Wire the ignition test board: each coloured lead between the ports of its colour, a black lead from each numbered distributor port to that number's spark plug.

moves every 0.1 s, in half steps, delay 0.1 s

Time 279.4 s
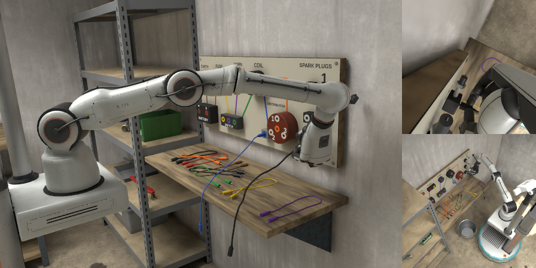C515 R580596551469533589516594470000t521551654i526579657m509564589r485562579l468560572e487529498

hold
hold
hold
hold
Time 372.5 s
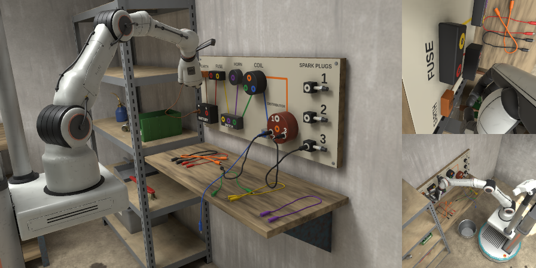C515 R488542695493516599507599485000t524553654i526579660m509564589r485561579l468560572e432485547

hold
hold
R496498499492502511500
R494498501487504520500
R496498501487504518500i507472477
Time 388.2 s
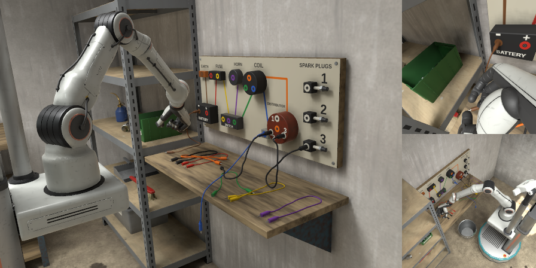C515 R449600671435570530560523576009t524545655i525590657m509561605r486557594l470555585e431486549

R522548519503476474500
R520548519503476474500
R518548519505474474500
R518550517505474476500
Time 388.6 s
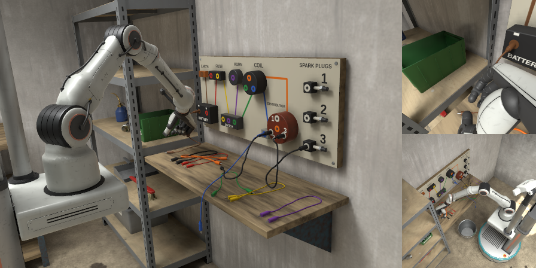C515 R454611675444581519546511588009t524545655i525590657m509561605r486557594l470555585e436496557

R516552514503476476500
R513550512503478476500
R507546507505482478500
R504546503504488486500
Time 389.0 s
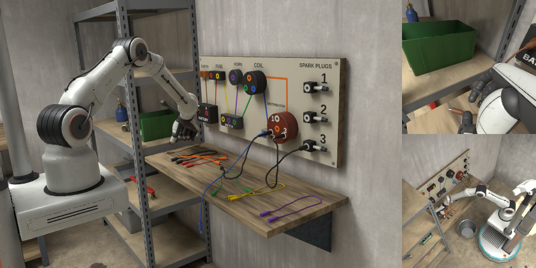C515 R458623679456589512530502595009t524545655i525590657m509561605r486557594l470555585e439506563

R502544500501494494500
R500526500
hold
hold
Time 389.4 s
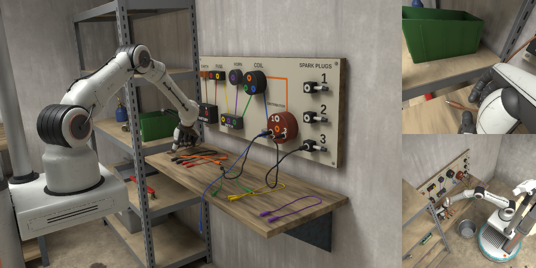C515 R459631679460591510525501597009t524545655i525590657m509561605r486557594l470555585e440512566

hold
hold
R496500499
R492500501
R488502502
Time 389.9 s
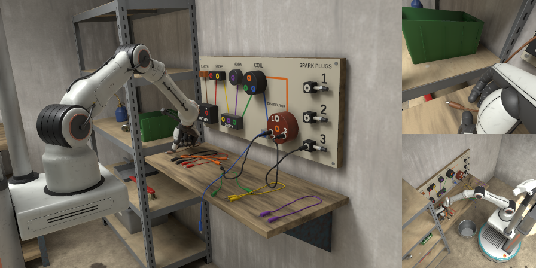C515 R459631679460591511526500597009t524545655i525590657m509561605r486557594l470555585e440512566

R488500502
R490500503
R492500503
R492500503
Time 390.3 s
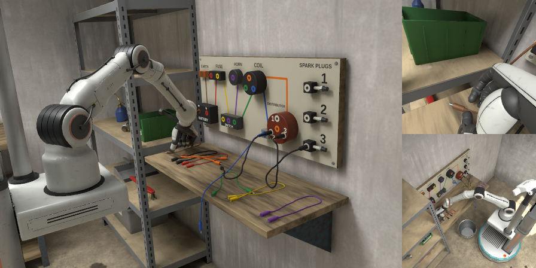C515 R456631681460591510526500597009t524545655i525590657m509561605r486557594l470555585e439512566

R490500501
R490502501
R490504501
R492506501502498500500
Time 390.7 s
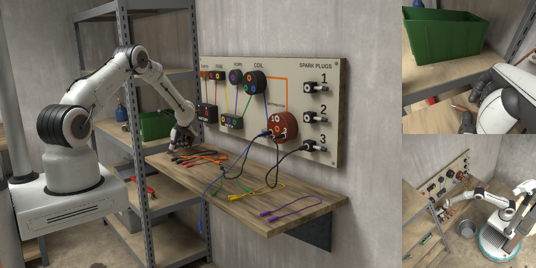C515 R455632682460591510526500597009t524545655i525590657m509561605r486557594l470555585e438512567

R492506501
R494508499
R494510497
R497510496
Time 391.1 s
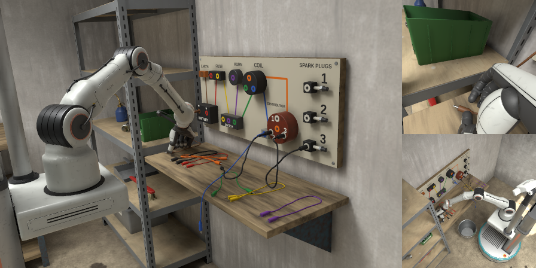C515 R453633683460591511525500597009t524545655i525590657m509561605r486557594l470555585e438514568

R497510496
R498510498
R498510498i500499500
R499498496
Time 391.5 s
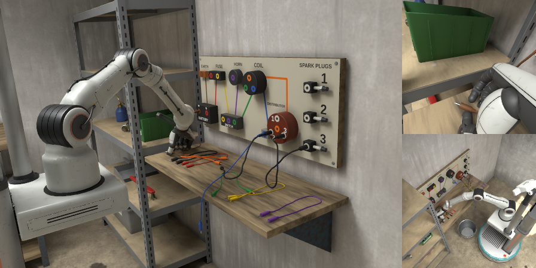C515 R453636683460591511525500597009t524545655i525589657m509561605r486557594l470555585e438515569

Ri500499500
hold
hold
hold
hold
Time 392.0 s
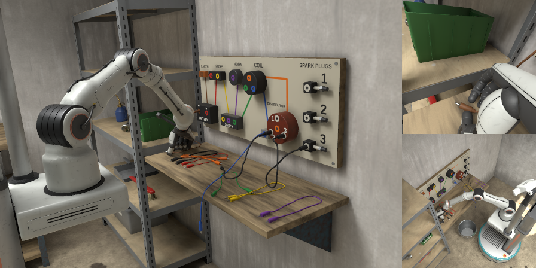C515 R453636683460591511525500597009t524545655i525589657m509561605r486557594l470555585e438515569

Rt500502500i500498500
R498500498t500504500i501495500
Rt500504500
R497500496t500504500i501495500
Ri500495500
Rt500502500i500495500
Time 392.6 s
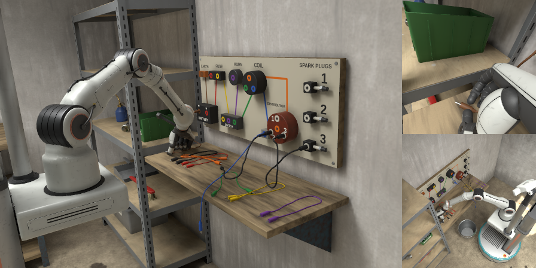C515 R453636683460591511525500597003t525549655i526584657m509561605r486557594l470555585e438515569

R498500498t500503500i500495500
Rt500499500i500499500
Rt501508496i502491495m500500498r500500498l500500498
R499502496t502518491i504482489m500500496r500500496l501500496
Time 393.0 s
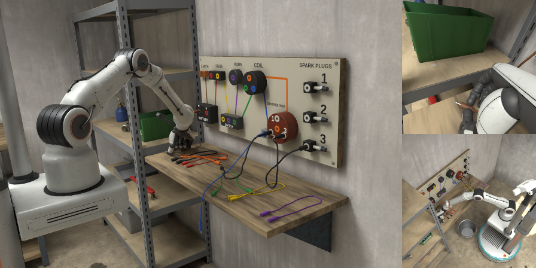C515 R453636683460591511525500597000t525551655i526580657m509561605r486557594l470555585e438515569

Rt503526486i505475484m500500495r500500496l501501496
Rt502521489i504480487m500500495r500500496l501501496
Rt502517492i503484491m500500495r500500496l501501496
Rt502513494i502487493m500500496r500500496
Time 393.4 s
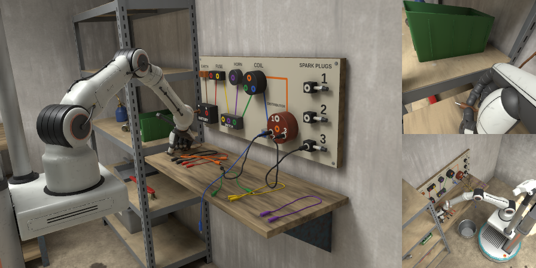C515 R453636683460591511525500597000t525552654i527578656m509562600r486557590l470556580e438515569

R498502498t502515493i501486492m500500496r499501496l500501497
Rt503518491i499484491m500500496r499501496l500501497
R499502496t503521489i502481489m500500496r499501496l500501497
Rt503523488i503479487m500500496r500501496l500501497
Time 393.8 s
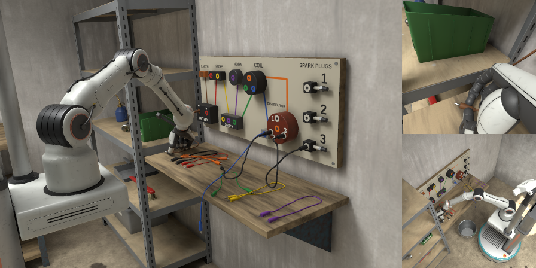C515 R453636683460591511525500597000t524552654i528578656m509562595r486558585l470557576e438515569

Rt504525486i505476485m500501497
Rm500501497r500502498l500501498
Rm500502498l500501499
Rt504526486r499502499
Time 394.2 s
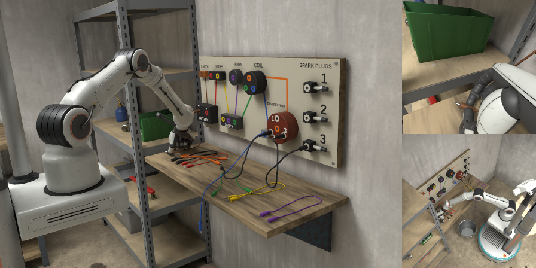C515 R453636683460591511525500597000t524552654i527578656m509563590r486559581l469559573e438515569

hold
Rr499502499
hold
hold
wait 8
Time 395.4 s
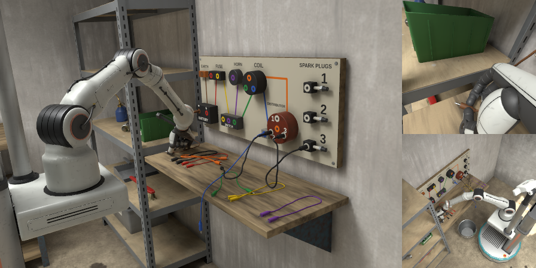C515 R453636683460591511525500597000t524553654i527578656m509564589r485561580l469559572e438515569

hold
R497500494
R490496481
R480490465
R471482448t504524486i505477485
R466470437t503520489i504480488m500501499r500501499l500500499
